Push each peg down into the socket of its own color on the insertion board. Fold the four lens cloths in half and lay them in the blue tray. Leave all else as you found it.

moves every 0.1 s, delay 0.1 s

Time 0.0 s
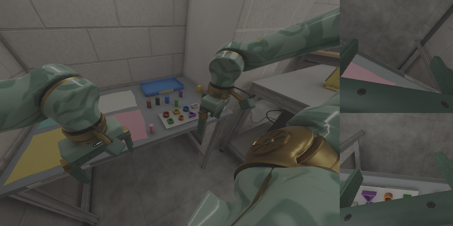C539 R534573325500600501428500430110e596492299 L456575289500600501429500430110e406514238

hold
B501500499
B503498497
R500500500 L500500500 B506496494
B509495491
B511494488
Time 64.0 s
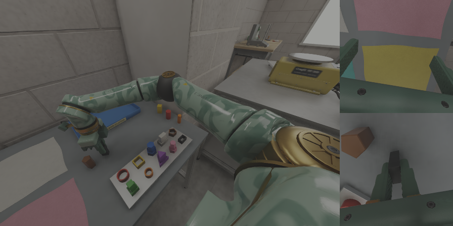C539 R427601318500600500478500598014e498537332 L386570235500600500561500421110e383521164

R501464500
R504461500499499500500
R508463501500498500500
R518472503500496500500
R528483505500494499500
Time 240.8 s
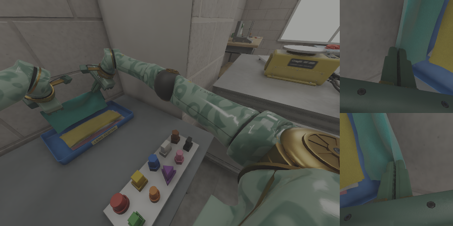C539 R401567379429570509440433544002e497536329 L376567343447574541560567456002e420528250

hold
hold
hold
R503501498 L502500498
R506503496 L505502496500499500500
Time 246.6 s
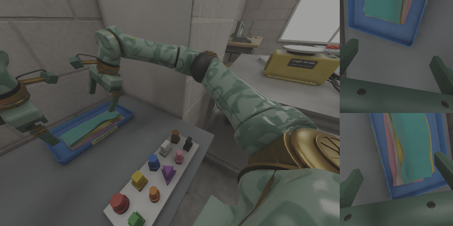C539 R430558342455589491424467556109e525527342 L403559306474594521576533444109e402504226

R500480464498500498500 L499480463498499498500
R499480464499499498500 L500481464498500498500
R499483468499499498500 L500483468498500498500
R500486474 L499486473498500498500
R500489480499500499500 L499489479498500498500
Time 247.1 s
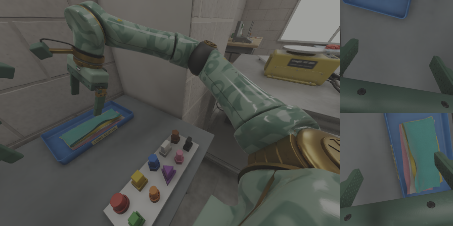C539 R429549324458590489423471556109e522520340 L403549288477595519577530444109e397497210

R501492486499500499500 L500492485
R500496492
R500498497
L500500500
L500499499
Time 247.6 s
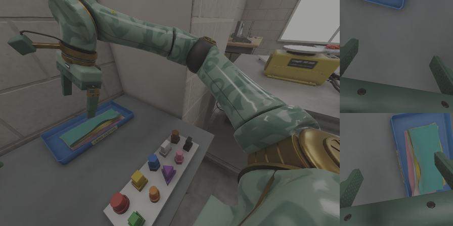C539 R429546319459590488422472556109e520517338 L403547283479596518577528443109e396496204

hold
hold
hold
R501500500
hold
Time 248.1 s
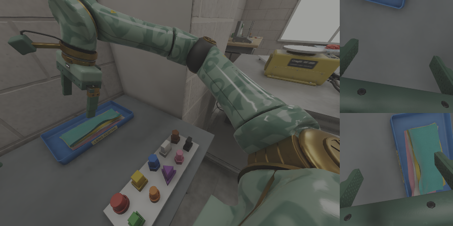C539 R429546319459590488422472556109e520518338 L403547283479596518578528443109e396496204

hold
hold
hold
hold
hold
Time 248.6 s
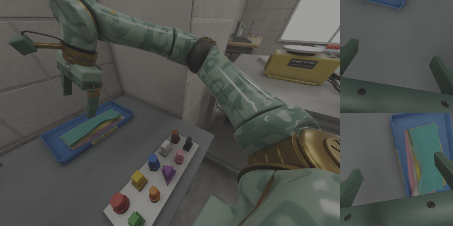C539 R429546319459590488422472556109e520518338 L403547283479596518578528443109e396496204

done
